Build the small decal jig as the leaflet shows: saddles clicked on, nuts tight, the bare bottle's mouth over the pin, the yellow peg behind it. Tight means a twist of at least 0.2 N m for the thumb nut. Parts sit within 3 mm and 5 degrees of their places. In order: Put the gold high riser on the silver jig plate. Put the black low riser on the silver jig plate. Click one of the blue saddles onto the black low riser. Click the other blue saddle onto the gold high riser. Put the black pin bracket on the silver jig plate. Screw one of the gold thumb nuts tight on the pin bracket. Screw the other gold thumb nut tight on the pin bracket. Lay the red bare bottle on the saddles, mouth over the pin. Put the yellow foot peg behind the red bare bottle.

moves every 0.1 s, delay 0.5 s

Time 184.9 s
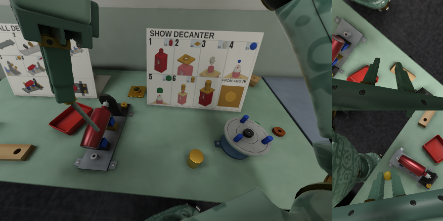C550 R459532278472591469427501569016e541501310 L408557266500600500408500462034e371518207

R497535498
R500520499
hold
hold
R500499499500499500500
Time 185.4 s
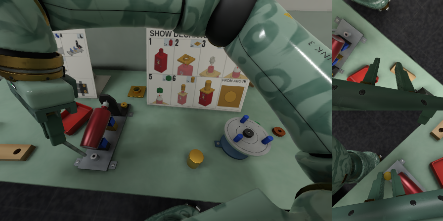C550 R446557274477591465417500556016e529515311 L408557266500600500408500462034e371518207

hold
hold
R501500500
R500500502
R500499504
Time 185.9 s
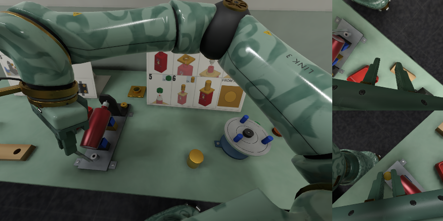C550 R446565274476591465417500557016e529517312 L408557266500600500408500462034e371518207

R500499505
R499499506
R499500506
R499500505
R500500505
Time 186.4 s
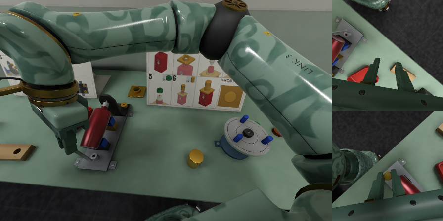C550 R446565275477591465417500556016e529518312 L408557266500600500408500462034e371518207

R500501504
R500503502
R500504500
R500505499
R500505499
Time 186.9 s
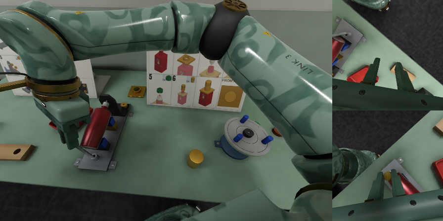C550 R445565278477591465417500556016e529518312 L408557266500600500408500462034e371518207

R500505499
R501505500
R501505500
R501505500
R500505499
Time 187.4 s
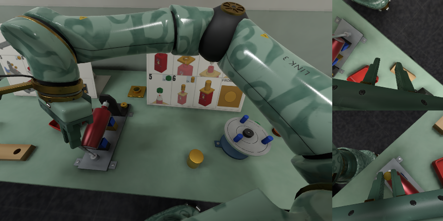C550 R445567278476591465417500556016e529519312 L408557266500600500408500462034e371518207

R500505499
hold
hold
R501501500500500500514
hold
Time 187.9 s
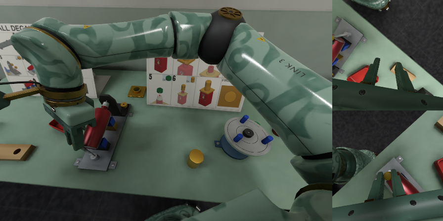C550 R445570278476591465417500556016e529521313 L408557266500600500408500462034e371518207

R500500500
hold
R500496499
R500483499
R502468500
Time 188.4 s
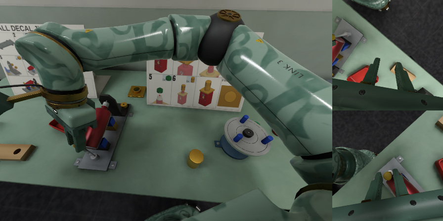C550 R445571278476591465417500556030e529522313 L408557266500600500408500462034e371518207

R511457503
R521454506
R527458508
R529465509
R528476507
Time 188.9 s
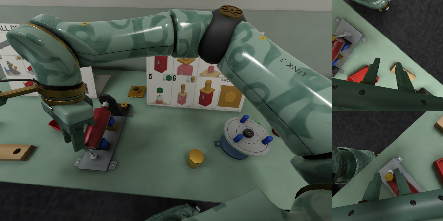C550 R445565278476591465417500556030e530518312 L408557266500600500408500462034e371518207

R524485506
R514493504
hold
R501500500
hold
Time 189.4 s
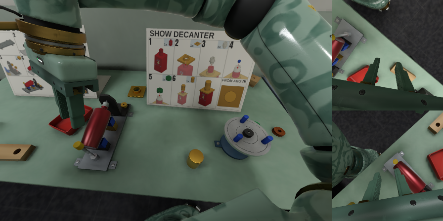C550 R458545282476591465417499556030e542507313 L408557266500600500408500462034e371518207

hold
hold
hold
hold
hold
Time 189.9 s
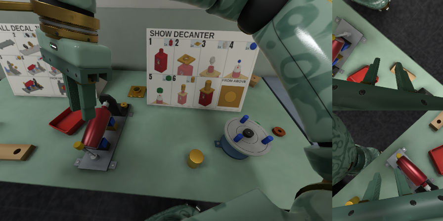C550 R462544284476591465417500556030e545507314 L408557266500600500408500462034e371518207

hold
hold
hold
hold
hold
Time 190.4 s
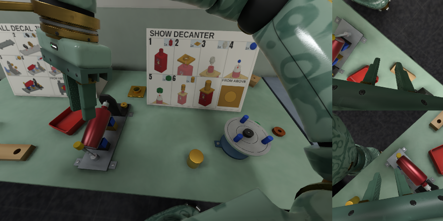C550 R462544284476591465417500556030e545507314 L408557266500600500408500462034e371518207

hold
hold
hold
hold
hold
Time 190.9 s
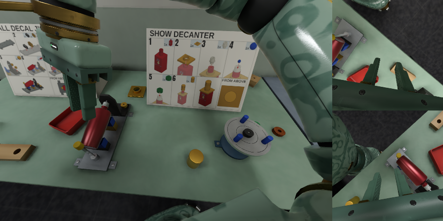C550 R462544284476591465417500556030e545507314 L408557266500600500408500462034e371518207

done
